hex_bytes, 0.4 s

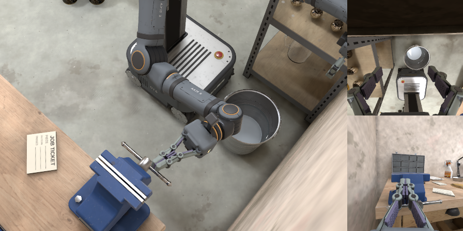R -17 810 244, -76 -26 -59, -61 0 79, 0. L 582 1081 676, 0 100 0, -66 0 -75, 106. Camera 1795, 1 91 41, 100 -2 0

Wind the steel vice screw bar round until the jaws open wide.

53B750734800800800FFF800801800800800800000
